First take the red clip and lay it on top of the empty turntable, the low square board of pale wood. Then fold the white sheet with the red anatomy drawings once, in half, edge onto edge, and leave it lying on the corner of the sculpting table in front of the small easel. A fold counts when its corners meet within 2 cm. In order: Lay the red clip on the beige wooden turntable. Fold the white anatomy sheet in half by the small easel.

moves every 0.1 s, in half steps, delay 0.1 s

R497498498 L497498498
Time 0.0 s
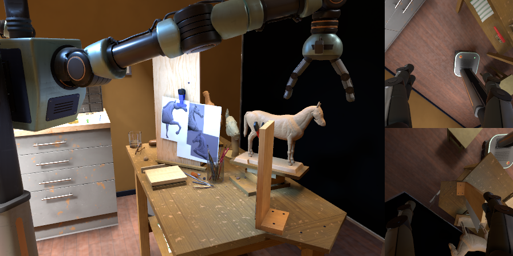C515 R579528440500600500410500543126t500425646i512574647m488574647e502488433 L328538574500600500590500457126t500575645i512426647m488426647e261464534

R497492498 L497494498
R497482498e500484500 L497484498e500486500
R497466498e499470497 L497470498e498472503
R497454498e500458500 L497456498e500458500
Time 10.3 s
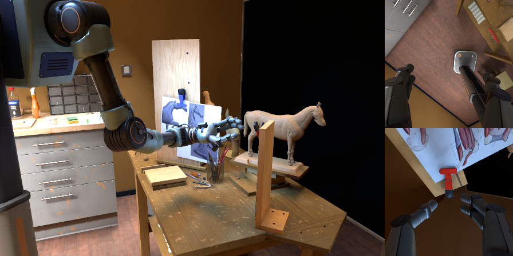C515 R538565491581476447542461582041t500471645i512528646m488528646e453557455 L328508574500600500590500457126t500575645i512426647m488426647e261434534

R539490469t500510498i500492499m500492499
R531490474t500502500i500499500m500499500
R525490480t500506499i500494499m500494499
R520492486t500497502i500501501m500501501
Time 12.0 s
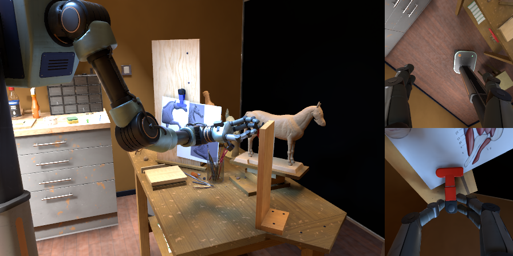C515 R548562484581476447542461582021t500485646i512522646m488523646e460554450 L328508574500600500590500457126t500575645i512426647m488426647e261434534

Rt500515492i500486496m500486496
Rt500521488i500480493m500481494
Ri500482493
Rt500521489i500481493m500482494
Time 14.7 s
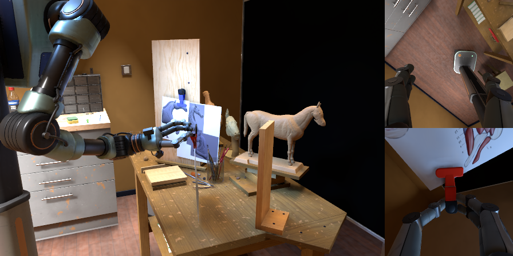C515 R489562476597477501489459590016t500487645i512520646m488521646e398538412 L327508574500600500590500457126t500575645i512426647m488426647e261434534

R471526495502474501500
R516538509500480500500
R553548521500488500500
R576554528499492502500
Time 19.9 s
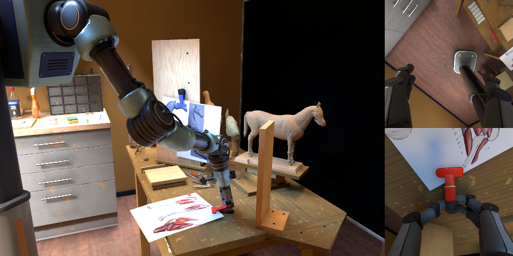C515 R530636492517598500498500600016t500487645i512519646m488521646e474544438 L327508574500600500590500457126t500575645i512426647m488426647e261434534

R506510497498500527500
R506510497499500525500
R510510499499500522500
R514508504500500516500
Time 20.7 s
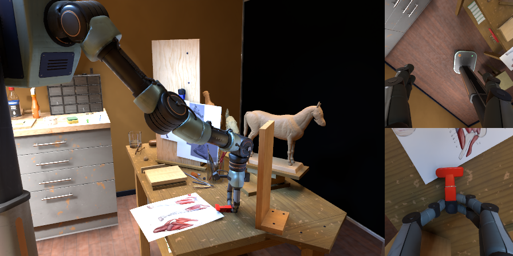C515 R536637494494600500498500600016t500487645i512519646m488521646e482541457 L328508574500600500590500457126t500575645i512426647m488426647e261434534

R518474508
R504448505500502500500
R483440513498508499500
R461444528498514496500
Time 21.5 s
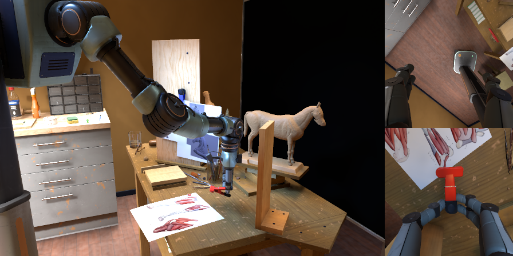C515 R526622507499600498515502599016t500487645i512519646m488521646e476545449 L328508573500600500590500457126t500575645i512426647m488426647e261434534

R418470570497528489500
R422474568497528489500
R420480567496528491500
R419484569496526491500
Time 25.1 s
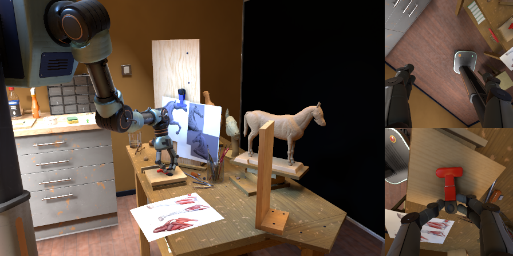C515 R471626557515598484571500571023t500483645i512522646m488524646e433553493 L327508574500600500590500457126t500575645i512426647m488426647e261434534

Ri500503500
Ri500500501m500501500
Ri500499500m500497500
hold
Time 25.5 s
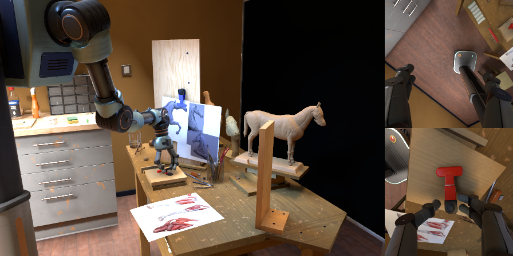C515 R471626557515598484571500571033t500475645i512524647m488526646e433553493 L328508574500600500590500457126t500575645i512426647m488426647e261434534

hold
R501494498 L500494496
R501480498e501480503 L500480496e502480501
R499464497m500500501e501462503 L499462497e502462501
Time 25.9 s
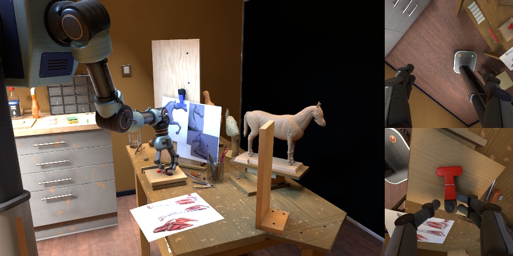C515 R471625557515598484571500571032t500475645i512524646m488524646e433553493 L328508574500600500590500457126t500575645i512426647m488426647e261434533

R499450497e499452502 L501450498e505446499
R500448496e499456502 L500448496e507444495
R501450498e501456503 L500450496e506448497
R501460498e502454504 L500460496e499460506
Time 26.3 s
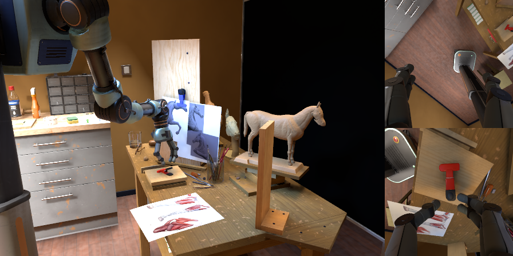C515 R470614557515598484571500571032t500475645i512524646m488524647e433542493 L327496574500600500590500457126t500575645i512426647m488426647e261422532

R501478498e502466504 L502480497e496478511
R501494498
hold
hold
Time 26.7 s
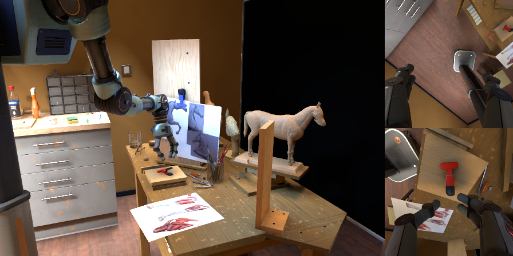C515 R470611557515598484571500571032t500475645i512524646m488524647e433538493 L328494574500600500590500457126t500575645i512426647m488426647e261419534

hold
R500502472505502496500t500499500i500501500m500501500
R501506445511506493500t500498500i500502500m500502500
R502510416516508488500
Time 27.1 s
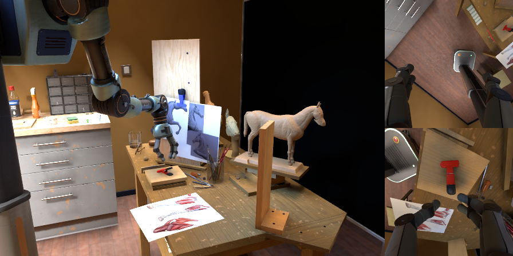C515 R471612552518598487572496569033t500474645i512525647m488525647e431541487 L328494574500600500590500457126t500575645i512426647m488426647e261419534

R503512398521510487500t500498500i500502500m500502500
R501514390521512487500i500502500
R502516388522512485500t500498500i500502500m500502500
R504516389522512485500i500502500
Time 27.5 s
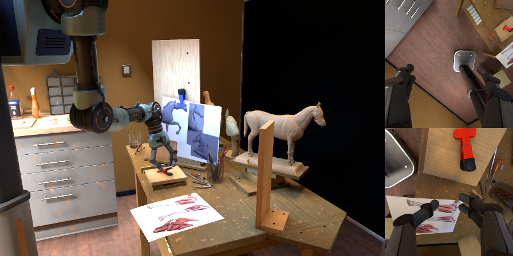C515 R471615531527596501576478561038t500472645i512527647m488527647e422546459 L327494574500600500590500457126t500575645i512426647m488426647e261419534

R505516392522510485500t500498500i500502500m500502500
R504516394522510485500t500498500i500502500
R502516393522510485500t500497500i500502500m500503500
R499516393522510485500t500498500i500502500
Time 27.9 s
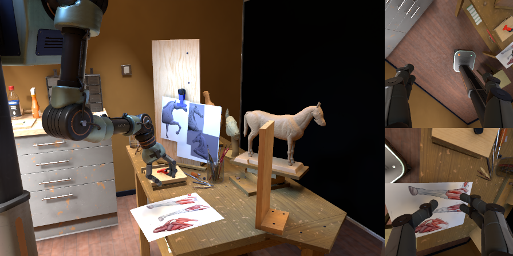C515 R472618509538592514577461550042t500470646i512529647m488529647e417541432 L328494574500600500590500457126t500575645i512426647m488426647e261419534

R493518397522508482500t500498500i500502500
R481522406521504480500t500499500
R470524420519500479500
R462522441516498479500
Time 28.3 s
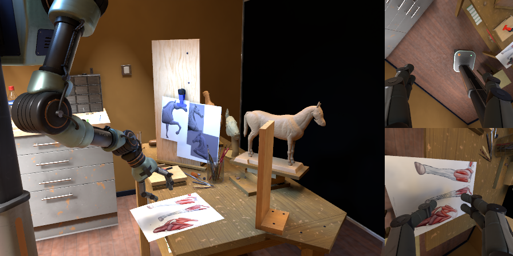C515 R468623489550583525572444540045t500468645i512531647m488531647e411531414 L328494573500600500590500457126t500575645i512426647m488426647e261419534

R460518461513496482500
R461516471512496484500
R465516473511496485500
R466516476510496487500
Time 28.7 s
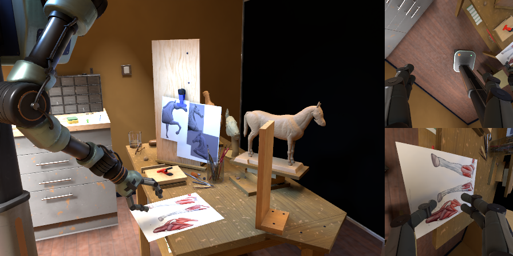C515 R460626482559573534563432537046t500468645i512531647m488531647e402526412 L327494574500600500590500457126t500575645i512426647m488426647e261419534

R466514478508496486500
R467514481508498486500
R466514483508498486500 L501498498
R464514482511494485500
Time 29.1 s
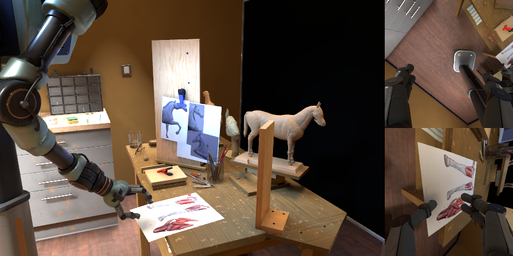C515 R453629478565565539555424534046t500468645i512531647m488531647e397525414 L327494574500600500590500457126t500575645i512426647m488426647e261419534

R461516480512490484500
R468512484509490489500
R485504494
hold
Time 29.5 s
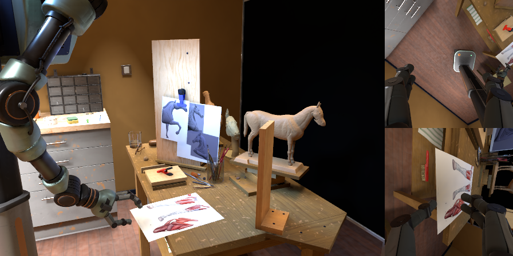C515 R446632475568558546547418533046t500468645i512531647m488531647e396526416 L327494574500600500590500457126t500575645i512426647m488426647e261419534

R503500499501500498500
hold
R502498501500500500500
R502498501
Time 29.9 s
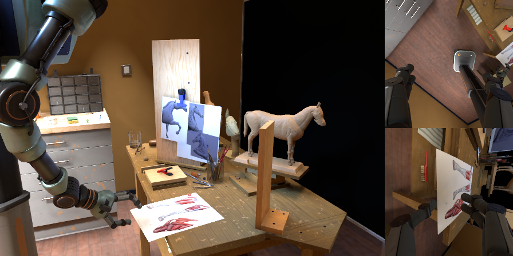C515 R446632475568557546547418532046t500468645i512531647m488531647e396526416 L327494574500600500590500457126t500575645i512426647m488426647e261419534

hold
R503508499
R503520499
R504532500500506500500
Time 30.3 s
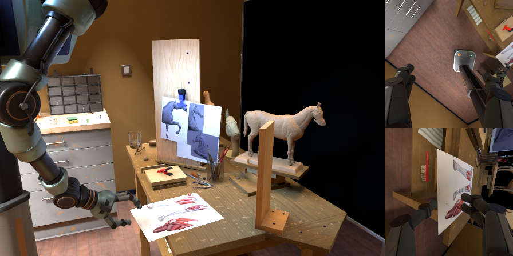C515 R446633475568557546547418533046t500468645i512531647m488531647e396527417 L327494574500600500590500457126t500575645i512426647m488426647e261419534

R506542501500514500500t500501500i500499500m500499500
R514540508500516500500t500503499i500498499m500497499
R523526513500512500500t500501500i500499500m500498500
R534510517499508502500t500502500i500499500m500498500
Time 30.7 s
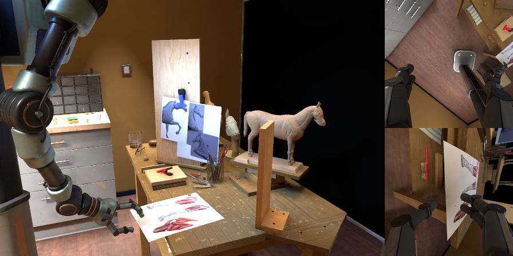C515 R449641477572557540549418528042t500470645i512530646m488529647e401534425 L327494574500600500590500457126t500575645i512426647m488426647e261419534

R540502519t500505499i500496499m500496499
R542498520500502500500t500501500i500499500m500499500
R540498519t500503500i500497500m500496500
R536496518500502500500t500503501i500497501
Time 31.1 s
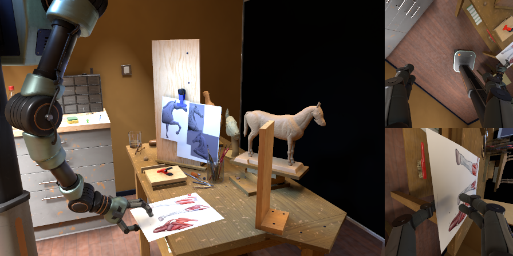C515 R458641481573557538550418527038t500472645i512528646m488526647e405536427 L327494574500600500590500457126t500575645i512426647m488426647e261419534

R529494514i500496500m500496500
R518494508t500503500i500496500m500497500
R508494502t500503499m500497499
Rt500506498i500496499m500495499
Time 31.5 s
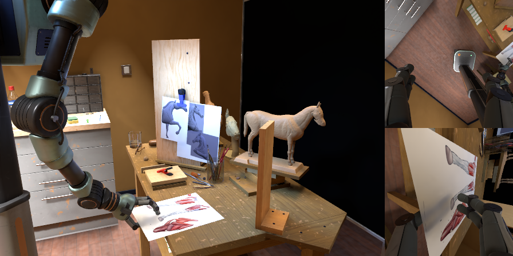C515 R462640483573557537551418527029t500476645i512523646m488522646e406536427 L327494574500600500590500457126t500575645i512426647m488426647e261419534

Rt500501500i500499500m500499500
R501498498t500503500i500498500m500498500
Rt500502501i500497501m500497501
Rt500503501i500496501
Rt500503500i500496500m500496500
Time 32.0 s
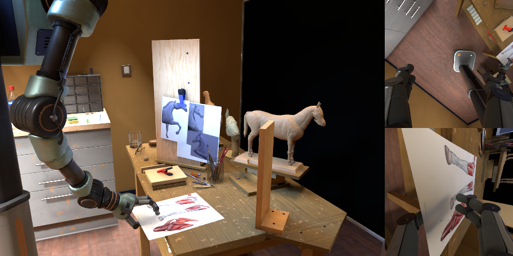C515 R462640483573557537551418527022t500480645i512520647m488519647e406536426 L327494574500600500590500457126t500575645i512426647m488426647e261419534

Rt500504500i500494500m500495500
Rt500505500i500494500m500495500
Ri500495500m500495500
Rt500504500i500494500m500495500
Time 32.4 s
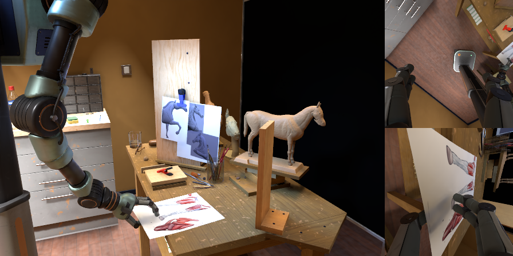C515 R462640483573557537551418527012t500485645i512514647m488514647e406536426 L327494574500600500590500457126t500575645i512426647m488426647e261419534

Rt500505500i500494500m500495500
Ri500494500m500495500
Rt500505500i500494500m500495500
Rt500505500i500494500m500495500
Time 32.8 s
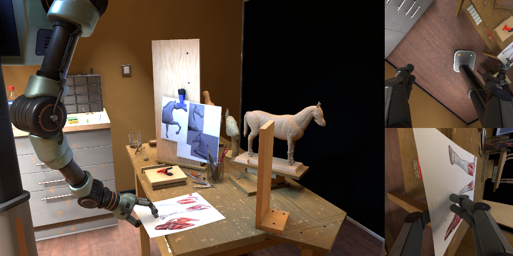C515 R462640483573557537551418527001t500490645i512508647m488508647e406536426 L327494574500600500590500457126t500575645i512426647m488426647e261419534

Rt500505500i500493499m500494499
Rt500506500m500493499
Rt500503498i500495498m500496498
Rt500507497i500492497m500492497
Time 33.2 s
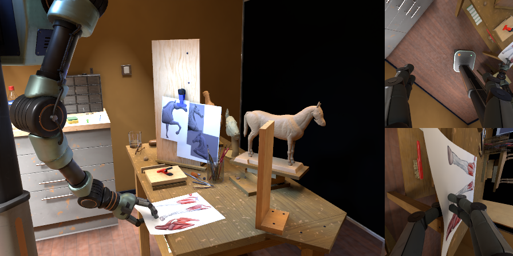C515 R462640483573557537550418527000t500492647i512506648m488507648e406536426 L327494574500600500590500457126t500575645i512426647m488426647e261419534

Rt500511495i500489495m500490495
Rt500512495i500489495m500489496
hold
hold
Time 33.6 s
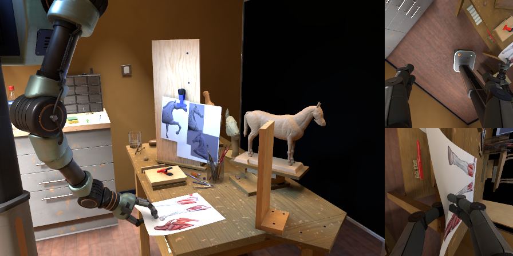C515 R462640483573557537550418527000t500492646i512505648m488506648e406536426 L327494574500600500590500457126t500575645i512426647m488426647e261419534

hold
R506492497498502508500
R511482497493504517500m500490495
R514476496489502519500
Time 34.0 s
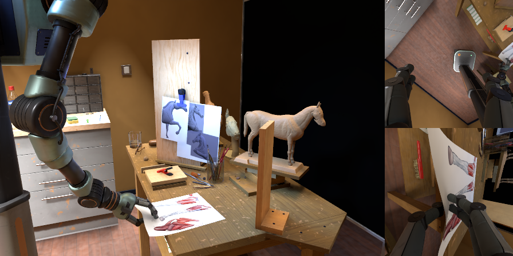C515 R462639483571560536554420527000t500492646i512505648m488505648e406535423 L327494574500600500590500457126t500575645i512426647m488426647e261419534

R514476499491500520500
R514476499491500520500
R516476500491502520500
R514476499490502522500
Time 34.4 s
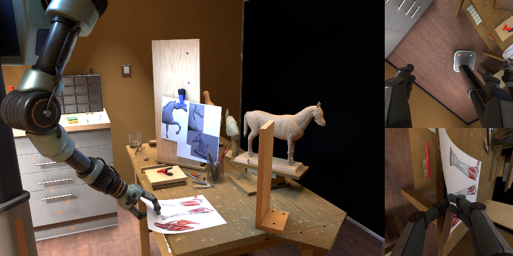C515 R465634482562572531565431532000t500493646i512505648m488505647e407531417 L327494574500600500590500457126t500575645i512426647m488426647e261419534

R514474499490502522500
R515472497488502525500
R519468499485502530500
R521464500484502535500
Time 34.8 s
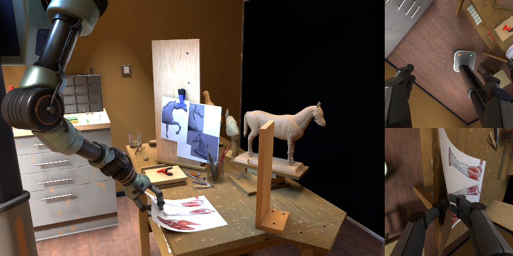C515 R468628482549584523576446536000t500493646i512505648m488505647e415530411 L327494574500600500590500457126t500575645i512426647m488426647e261419534

R521464500484502535500
R522462499484502535500
R522462499483502537500
R523462497483502537500
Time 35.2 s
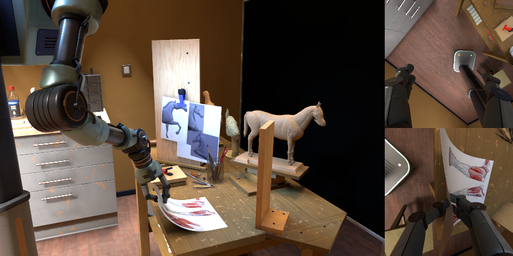C515 R472621482530595514586467540000t500493646i512505648m488505647e429529408 L327494574500600500590500457126t500575645i512426647m488426647e261419534

R525460496483502537500
R527462493484504535500
R530460492484504535500
R531460490484504535500
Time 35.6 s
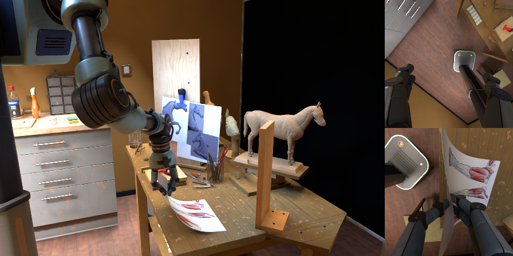C515 R477613481501600501592498540000t500493646i512505648m488505647e459523410 L328494574500600500590500457126t500575645i512426647m488426647e261419534

R530460487483504537500
R531458486483504537500
R533456487486504536500
R537450484487504534500
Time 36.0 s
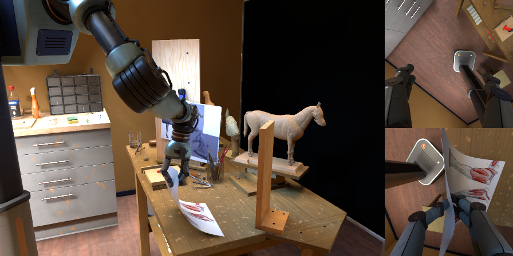C515 R483604478476596490589526536000t500494646i512505648m488505648e476515415 L328494574500600500590500457126t500575645i512426647m488426647e261419534

R542440480487504530500
R547428479489504526500
R550418481491504523500
R551420488494504518500
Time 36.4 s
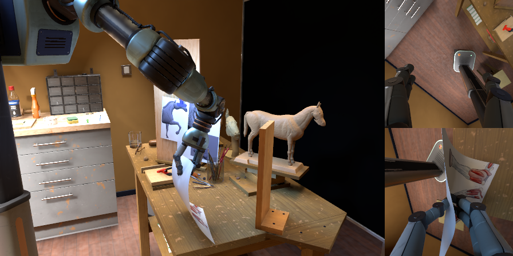C515 R493590474456588483583547531000t500494646i512505648m488505648e489502419 L328494574500600500590500457126t500575645i512426647m488426647e261419534

R542436499
R528456504
R510480503499500502500
hold
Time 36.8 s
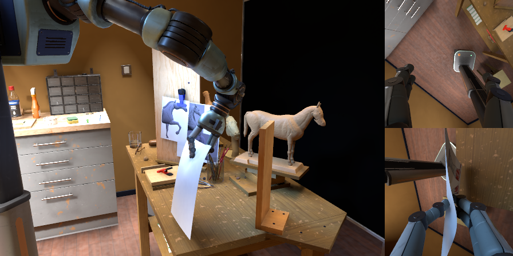C515 R501579474451585482580552529000t500494646i512505648m488505648e495494422 L328494574500600500590500457126t500575645i512426647m488426647e261419534

hold
hold
hold
hold
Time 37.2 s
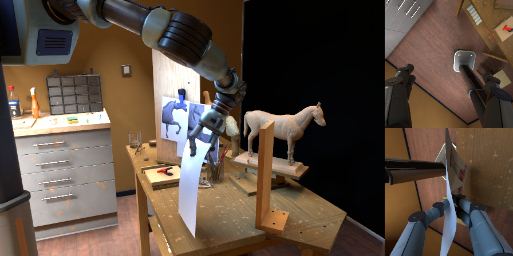C515 R501579474450585482580553529000t500494646i512505648m488505648e495495422 L328494574500600500590500457126t500575645i512426647m488426647e261419534

R497498498
hold
R497498498
hold
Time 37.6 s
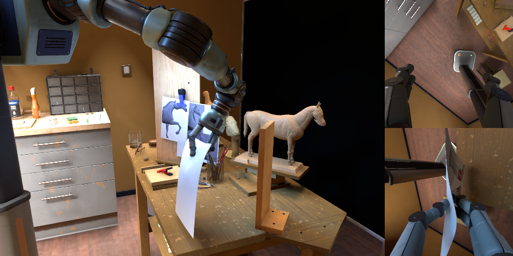C515 R500579474450585482580553529000t500494646i512505648m488505648e495494422 L328494574500600500590500457126t500575645i512426647m488426647e261419534

hold
hold
hold
hold
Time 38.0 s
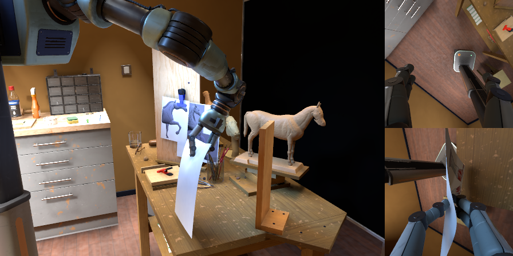C515 R500579474450585482580553529000t500494646i512505648m488505648e495494422 L328494574500600500590500457126t500575645i512426647m488426647e261419534

hold
hold
R491496520505502496500
R486496545511504493500
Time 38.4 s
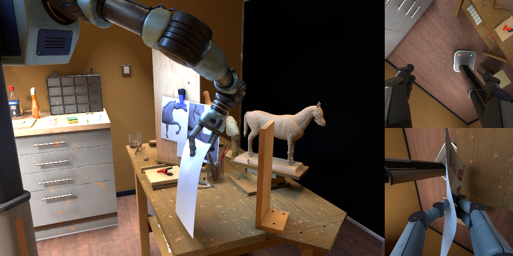C515 R500579474450585482580553529000t500494646i512505648m488505648e495495422 L328494574500600500590500457126t500575645i512426647m488426647e261419534

R482496563517506487500
R479496573522508482500
R478500566524506479500
R482502552523506476500
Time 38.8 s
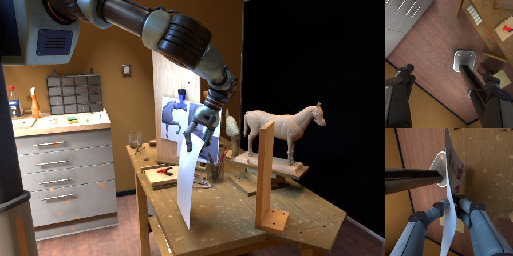C515 R497578488459591496586540531000t500494646i512505648m488505648e494495422 L328494574500600500590500457126t500575645i512426647m488426647e261419534

R487504539522504474500
R489506531521504471500
R491508520518502469500
R492512509516500468500
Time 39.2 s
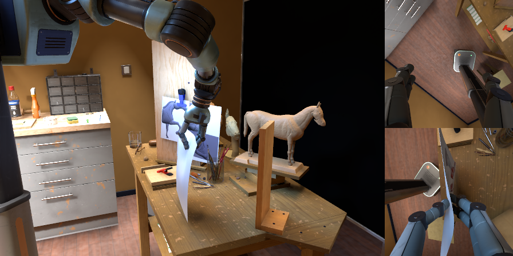C515 R495580497479597511593517533000t500494646i512505648m488505647e498484421 L328494574500600500590500457126t500575645i512426647m488426647e261419534

R494514503515500470500
R495516501514500469500
R503518502514500469500
R512522503515500467500
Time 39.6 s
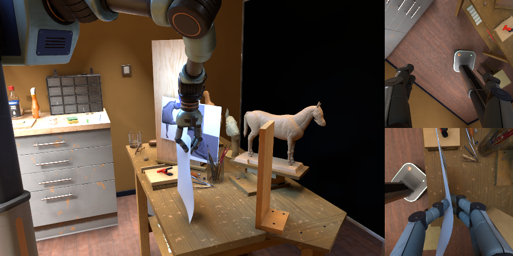C515 R494584498501598520594492534000t500493646i512505648m488505647e497484419 L328494574500600500590500457126t500575645i512426647m488426647e261419534

R517526503513500466500
R518526506513500466500
R514526504511500465500
R508526502512500463500
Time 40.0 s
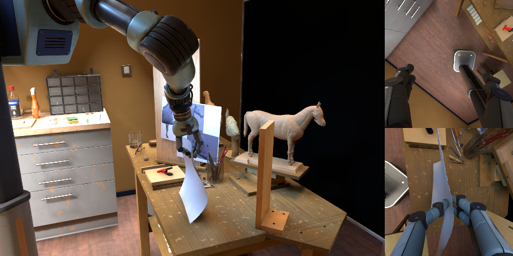C515 R499589500524593529589467532000t500493646i512504648m488505647e480505409 L328494573500600500590500457126t500575645i512426647m488426647e261419534

R502528501514500464500
R499530497513500466500
R498532496513500466500
R496534495513500466500
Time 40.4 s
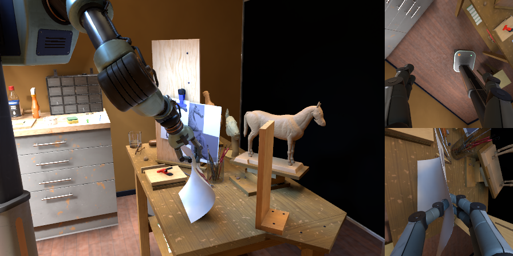C515 R500594500543583536579446528000t500493646i512504647m488504647e462517406 L328494574500600500590500457126t500575645i512426647m488426647e261419534

R495528497510500471500
R497522498508500479500
R500510500504500489500
hold
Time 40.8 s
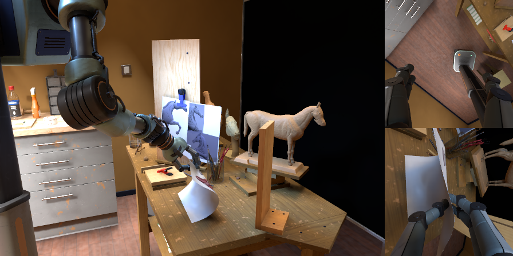C515 R499601500560569542566428524000t500493646i512504647m488504647e442527407 L327494574500600500590500457126t500575645i512426647m488426647e261419534

hold
hold
hold
hold
